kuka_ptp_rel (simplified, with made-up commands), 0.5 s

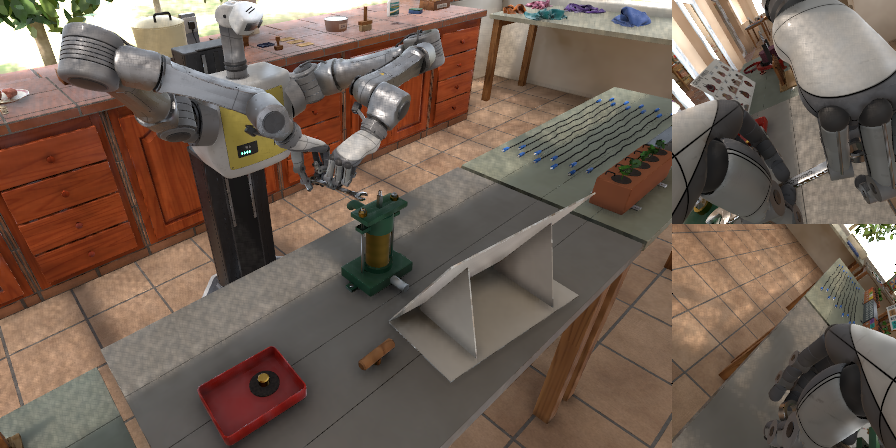R joints 129 65 -111 136 124 -25 -25, 467 -52 203, 17 1 -99, -11 99 -1, 18, tips 16 33 134, 26 67 136, 6 68 136, -11 43 71. L joints 101 54 -80 113 123 -39 -6, 544 -42 217, -16 -19 -97, -18 97 -17, 0, tips 18 -40 122, 19 -62 124, 7 -49 68, -11 -47 61. Torso joints 595. Base. Camera 1269 -652 765, -63 53 -57, 65 76 -3

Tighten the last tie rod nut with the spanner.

R: PTP_REL {A1 2.33, A2 -9.09, A3 -1.53, A4 -4.32, A5 -1.18, A6 4.72, A7 5.83}
L: PTP_REL {A1 -4.27, A2 4.20, A3 4.22, A4 -2.32, A5 4.41, A6 -6.52, A7 -8.19}
L: SET_index({index_x 0.9, index_y 1.1, index_z -0.7})
